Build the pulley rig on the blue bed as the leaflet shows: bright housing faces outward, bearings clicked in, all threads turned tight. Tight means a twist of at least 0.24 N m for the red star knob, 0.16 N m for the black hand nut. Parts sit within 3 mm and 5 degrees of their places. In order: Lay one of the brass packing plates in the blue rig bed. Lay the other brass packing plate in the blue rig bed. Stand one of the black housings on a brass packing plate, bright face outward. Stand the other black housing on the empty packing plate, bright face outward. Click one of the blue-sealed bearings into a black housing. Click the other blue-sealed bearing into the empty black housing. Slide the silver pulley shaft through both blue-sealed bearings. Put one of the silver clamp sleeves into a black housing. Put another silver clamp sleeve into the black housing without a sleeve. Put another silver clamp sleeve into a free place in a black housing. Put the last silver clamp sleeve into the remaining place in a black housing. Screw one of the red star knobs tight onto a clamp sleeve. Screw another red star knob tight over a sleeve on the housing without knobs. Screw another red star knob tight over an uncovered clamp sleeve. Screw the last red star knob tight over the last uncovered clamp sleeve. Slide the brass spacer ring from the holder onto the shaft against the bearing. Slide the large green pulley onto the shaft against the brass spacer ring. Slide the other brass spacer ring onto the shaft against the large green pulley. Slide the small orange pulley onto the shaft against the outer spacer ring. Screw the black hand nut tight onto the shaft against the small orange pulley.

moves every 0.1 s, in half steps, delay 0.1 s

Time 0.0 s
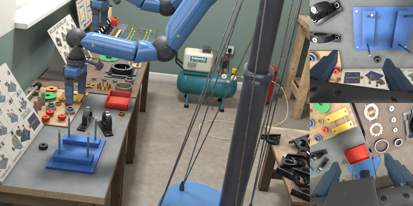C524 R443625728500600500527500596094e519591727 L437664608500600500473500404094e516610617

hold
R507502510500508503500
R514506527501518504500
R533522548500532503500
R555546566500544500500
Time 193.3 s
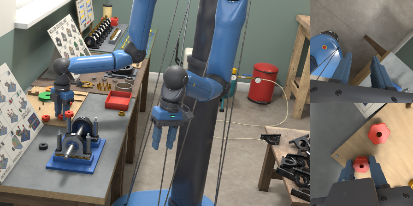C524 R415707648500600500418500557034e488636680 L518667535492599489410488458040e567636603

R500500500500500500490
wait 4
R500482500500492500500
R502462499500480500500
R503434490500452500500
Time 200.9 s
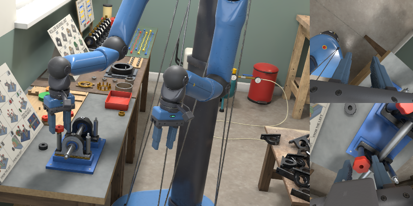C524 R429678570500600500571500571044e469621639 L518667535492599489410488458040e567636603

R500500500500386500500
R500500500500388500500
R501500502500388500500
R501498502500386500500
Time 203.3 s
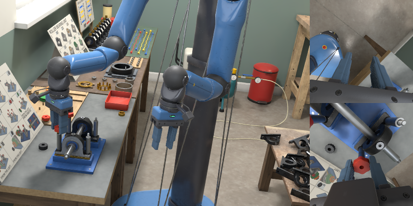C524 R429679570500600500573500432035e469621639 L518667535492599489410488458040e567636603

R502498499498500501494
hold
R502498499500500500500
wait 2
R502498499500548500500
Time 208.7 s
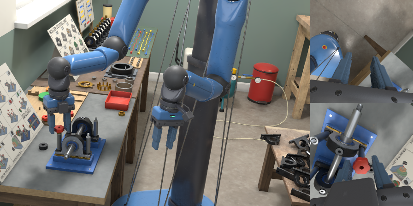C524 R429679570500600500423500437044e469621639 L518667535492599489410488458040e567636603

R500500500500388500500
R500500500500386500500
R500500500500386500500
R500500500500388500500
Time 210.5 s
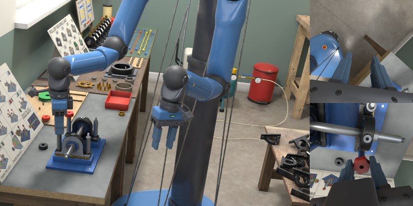C524 R429679570500600500515500401035e469621639 L518667535492599489410488458040e567636603

R502500499500616500500
R502500499500614500500
R502500499500614500500
R502500499500616500500
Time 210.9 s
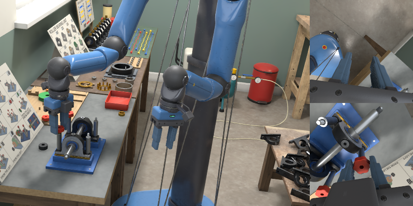C524 R429679570500600500434500425035e469621639 L518667535492599489410488458040e567636603

R502500499500616500500
R502500499500614500500
R502500499500614500500
R502500499500616500500
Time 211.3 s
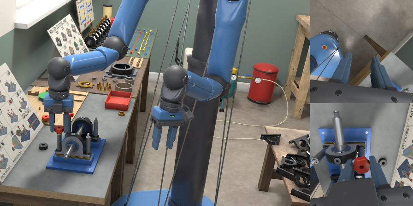C524 R429679570500600500400500501035e469621639 L518667535492599489410488458040e567636603

R500500497501616502500
R500500497501614502500
R500500497498614501500
R500500497500614503500
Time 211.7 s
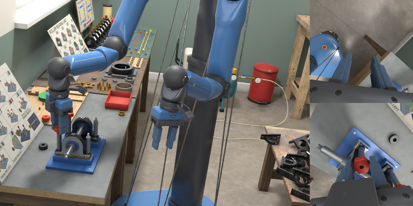C524 R429679570500600500437500578035e469621639 L518667535492599489410488458040e567636603

R500500500501612502500
R500500500500612500500
R500500500500614500500
R500500500500614500500
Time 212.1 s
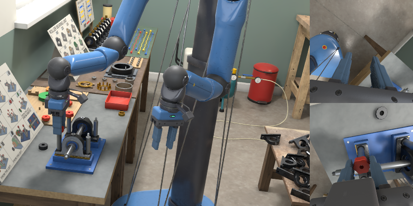C524 R429679570500600500518500598035e469621639 L518667535492599489410488458040e567636603

R500500500500612500500
R500500500500614500500
R500500500500614500500
R500500500500612500500
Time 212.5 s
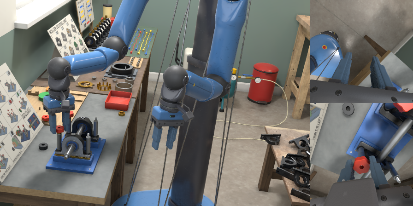C524 R429679570500600500587500549035e469621639 L518667535492599489410488458040e567636603

R500500500500608500510
R500500500500580500509
R500500500500538500500
R500500500500472500500
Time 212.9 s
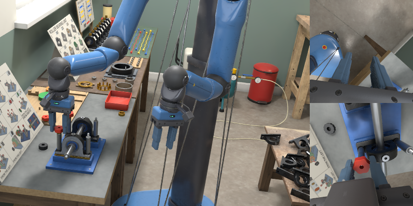C524 R429679570500600500599500484035e469621639 L518667535492599489410488458040e567636603

R500500500500416500500
R500498500500392500500
R500498500500386500500
R500498500500386500500
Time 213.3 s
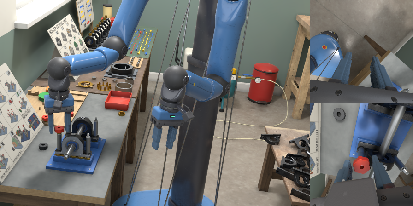C524 R429679570500600500590500545044e469621639 L518667535492599489410488458040e567636603

R501500502500388500500
R501500502500388500500
R500500500500386500500
R500500500500386500500
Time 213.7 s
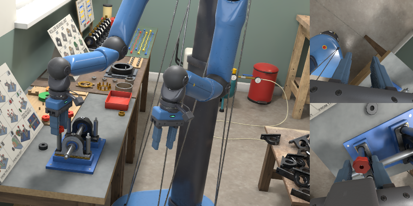C524 R429679570500600500524500597044e469621639 L518667535492599489410488458040e567636603

R500500500500388500500
R500500500500388500500
R500498500500386500500
R500498500500386500500
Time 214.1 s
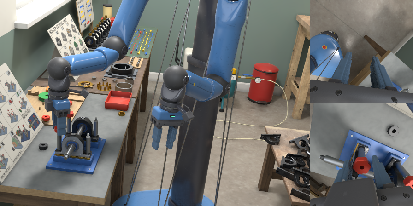C524 R429679570500600500442500581044e469621639 L518667535492599489410488458040e567636603

R501500502500386500500
R501500502500388500500
R500500500501388502500
R500498500501386502500
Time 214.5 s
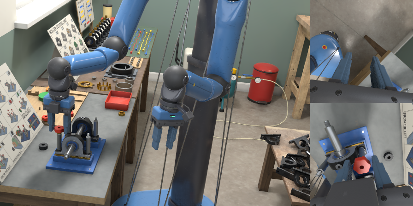C524 R429679570500600500400500508044e469621640 L518667535492599489410488458040e567636603

R502498499500386500500
R500500500500388500500
R500500500500388500500
R500500500500386500500
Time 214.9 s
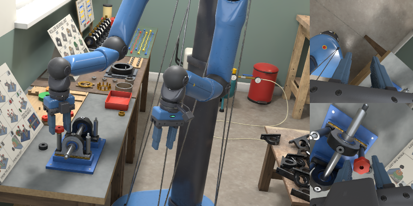C524 R429679570500600500430500429044e469621639 L518667535492599489410488458040e567636603

R500500500500386500500
R501500502500388500500
R501498502500388500500
R500498500500386500500
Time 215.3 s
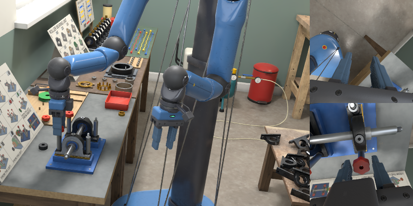C524 R429679570500600500509500400044e469621639 L518667535492599489410488458040e567636603

R500500500500392500486
R500500500500422500500
R500500500500454500500
R500500500500480500500
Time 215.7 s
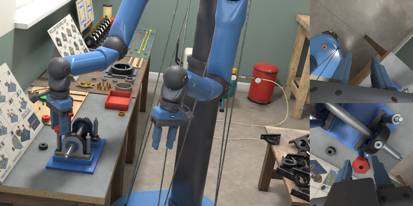C524 R429679570500600500570500428037e469621639 L518667535492599489410488458040e567636603

R502500499500494500500
hold
R502500499500500500494
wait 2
R500500500500548500500
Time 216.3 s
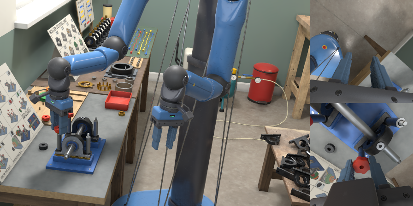C524 R429679570500600500574500432034e469621639 L518667535492599489410488458040e567636603

R502500499500598500500
R502500499500612500500
R502500499500612500500
R502500499500614500500
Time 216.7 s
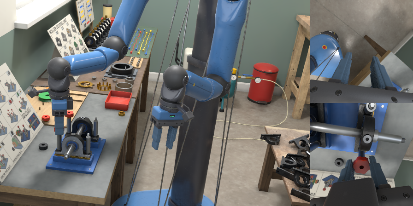C524 R429679570500600500515500401034e469621639 L518667535492599489410488458040e567636603

R502500499500614500500
R502500499500614500500
R502500499500614500500
R502500499500614500500
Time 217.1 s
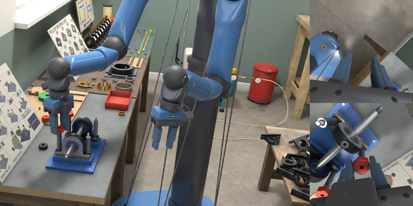C524 R429679570500600500433500425034e469621639 L518667535492599489410488458040e567636603

R502500499500612500500
R502500499500612500500
R502500499501614502500
R502500499501614502500
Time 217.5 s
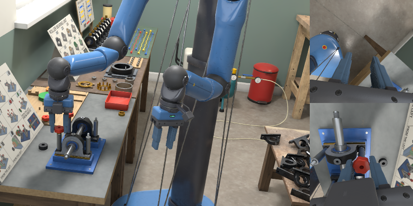C524 R429679570500600500400500502034e469621639 L518667535492599489410488458040e567636603

R502500499500612500500
R502500499498612501500
R502500499500614500500
R502500499500614500500
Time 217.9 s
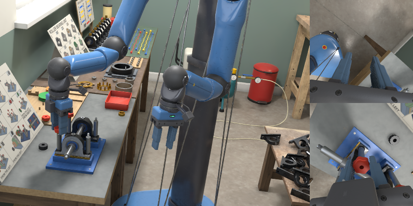C524 R429679570500600500437500577034e469621639 L518667535492599489410488458040e567636603

R502500499500614500500
R502500499500614500500
R502500499500612500500
R502500499500614500500
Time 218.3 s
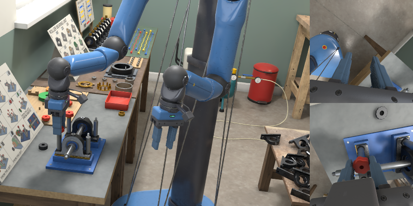C524 R429679570500600500518500598034e469621639 L518667535492599489410488458040e567636603

R502500499501614502500
R502500499500612500500
R502500499500614500500
R502500499500614500500
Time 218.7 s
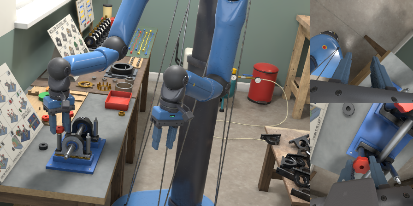C524 R429679570500600500587500550034e469621639 L518667535492599489410488458040e567636603

R502500499500606500510
R502500499500578500500
R502500499500540500500
R502498499500476500500
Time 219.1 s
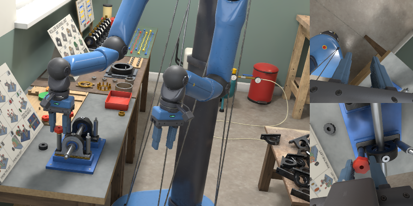C524 R429679570500600500599500484036e469621639 L518667535492599489410488458040e567636603

R500498500500420500500
R498500501500398500500
R498500501500394500500
R500500500500394500500
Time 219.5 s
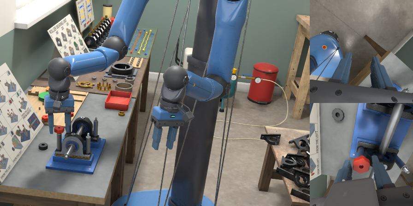C524 R429679570500600500591500541044e469621639 L518667535492599489410488458040e567636603

R500498500500394500500
R501498502500394500500
R501500502500394500500
R500500500500394500500
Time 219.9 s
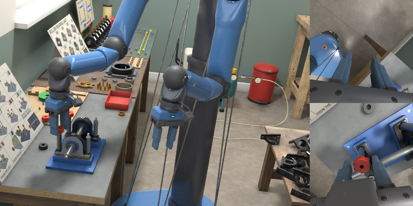C524 R429679570499600500533500594044e469621639 L518667535492599489410488458040e567636603

R500500500502394499500
R500500500502394499500
R500500500500394500500
R500498500500394500500
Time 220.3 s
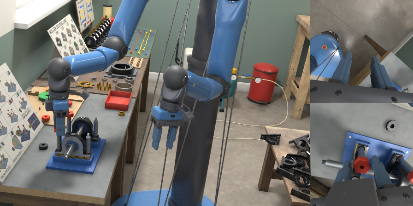C524 R429679570500600500454500589044e469621639 L518667535492599489410488458040e567636603

R500498500500394500500
R500500500500394500500
R500500500500394500500
R501500502500394500500
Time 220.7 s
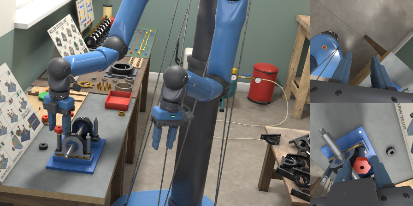C524 R429679570500600500404500528044e469621639 L518667535492599489410488458040e567636603

R500500500500394500500
R500500500500394500500
R500498500500400500460
R501498502500426500460
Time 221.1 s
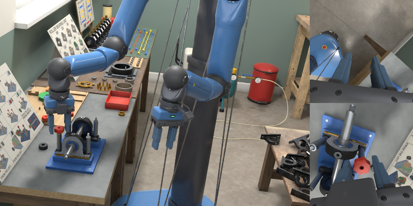C524 R429679570500600500414500450044e469621639 L518667535492599489410488458040e567636603

R501500502500456500460
R500500500500480500500
R500500500500502500466
R500500500500548500500
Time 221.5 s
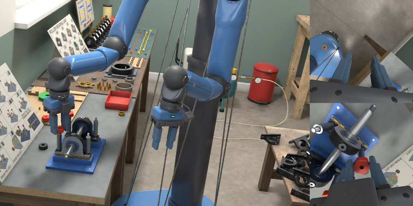C524 R429679570500600500432500427034e469621639 L518667535492599489410488458040e567636603

R500500500500592500500
R500500500500610500500
R500500500500614500500
R500500500500614500500
